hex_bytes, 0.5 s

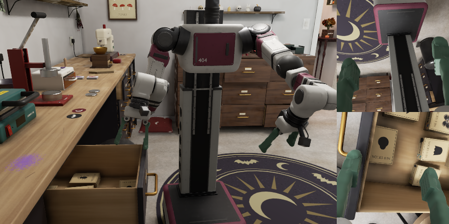R -125 394 867, -19 92 -34, -98 -21 -2, 82. L 360 387 840, -15 89 44, -93 2 -36, 100. Camera 578, 0 31 95, 100 0 0

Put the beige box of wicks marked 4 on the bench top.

623977A2A9CB46A80C2DC8007F78007FF8007FE000
